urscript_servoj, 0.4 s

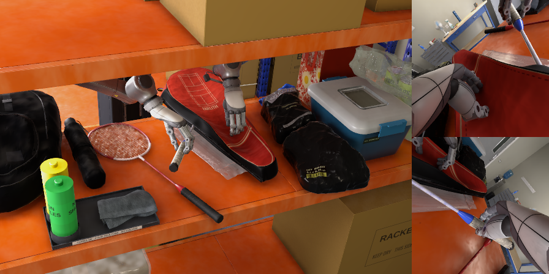R joints 69 90 -92 135 24 -43 62, 574 -313 86, 24 -17 -96, 86 49 13, 20, tips 20 59 132, 26 93 136, 7 97 136, -12 98 131. L joints 80 41 -90 123 38 -67 84, 569 -30 46, 1 0 -100, -88 47 -1, 45, tips 14 -23 134, 24 -88 135, 6 -80 135, -11 -76 130. Torso joints 692. Base. Camera 1612 -1270 1064, -57 61 -55, 70 71 5
servoj([1.2049, 1.5644, -1.6042, 2.3553, 0.4241, -0.7569, 1.0864]) # right
rq_move(207) # right
set_thumb([0.020, 0.059, 0.132]) # right
set_index([0.026, 0.093, 0.136]) # right
set_middle([0.007, 0.097, 0.136]) # right
set_ring([-0.012, 0.098, 0.131]) # right
servoj([1.3927, 0.7142, -1.5633, 2.1473, 0.6702, -1.1717, 1.4707]) # left
rq_move(145) # left
set_thumb([0.014, -0.023, 0.134]) # left
set_index([0.024, -0.088, 0.135]) # left
set_middle([0.006, -0.080, 0.135]) # left
set_ring([-0.011, -0.076, 0.130]) # left
set_torso([0.692])
set_base([0.000, 0.000, 0.0000])

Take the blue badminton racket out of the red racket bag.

servoj([1.2234, 1.6260, -1.6081, 2.2665, 0.5651, -0.6768, 0.9875]) # right
rq_move(244) # right
set_thumb([0.025, 0.095, 0.107]) # right
set_index([0.024, 0.069, 0.133]) # right
set_middle([0.006, 0.083, 0.134]) # right
set_ring([-0.012, 0.090, 0.131]) # right
servoj([1.3862, 0.7124, -1.5674, 2.1396, 0.6763, -1.1613, 1.4647]) # left
rq_move(142) # left
set_thumb([0.014, -0.021, 0.134]) # left
set_index([0.025, -0.087, 0.135]) # left
set_ring([-0.012, -0.079, 0.131]) # left
set_base([0.000, 0.000, -0.0003])
